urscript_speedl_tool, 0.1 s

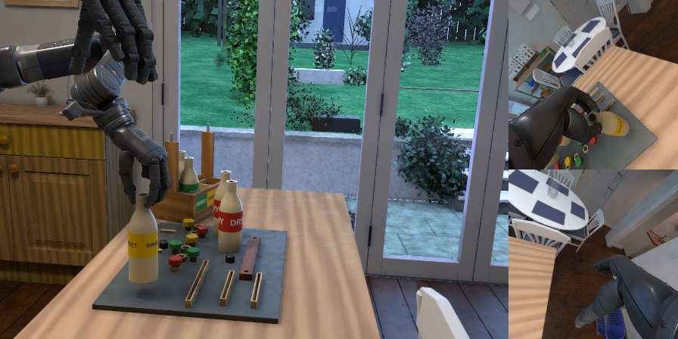R -170 35 659, 0 100 0, 85 0 -53, 96, tips 15 -12 123, 21 106 124, 4 106 125, -13 107 122, -28 104 102. L -198 292 985, 0 100 0, -95 0 30, 18, tips 15 -29 124, 24 -62 125, 6 -62 125, -10 -40 59, -21 -39 54. Base. Camera 494, 1 23 97, 100 -4 0

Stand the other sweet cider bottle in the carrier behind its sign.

speedl(in_tool([0.003, -0.002, -0.001, 0.00, 0.00, 0.00]), a=5) # right
rq_move(0) # right
set_thumb([0.000, 0.000, 0.000]) # right
set_index([0.000, 0.000, 0.000]) # right
set_middle([0.000, 0.000, 0.000]) # right
set_ring([0.000, 0.000, 0.000]) # right
set_little([0.000, 0.000, 0.000]) # right
speedl(in_tool([-0.195, 0.029, -0.110, 0.00, 0.00, 0.00]), a=5) # left
rq_move(247) # left
set_thumb([0.000, 0.000, 0.000]) # left
set_index([0.000, 0.000, 0.000]) # left
set_middle([0.000, 0.000, 0.000]) # left
set_ring([0.000, 0.000, 0.000]) # left
set_little([0.000, 0.000, 0.000]) # left
set_base([0.000, 0.000, 0.00])
